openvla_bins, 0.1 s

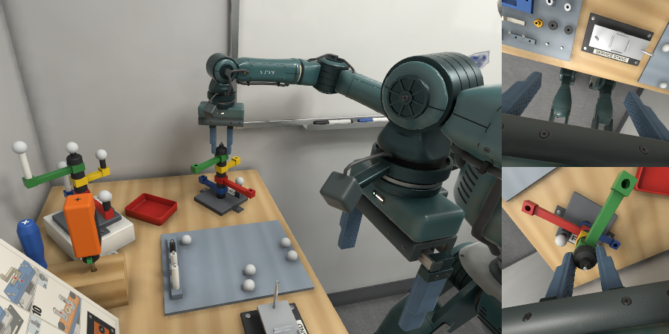R -77 -48 906, -4 88 48, -100 -4 -2, 28. L 141 120 389, -5 88 47, -29 -47 84, 110. Base. Camera 555, 5 -88 -47

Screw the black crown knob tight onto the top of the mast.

128 128 128 126 166 148 0 128 128 128 128 128 128 255 128 128 128
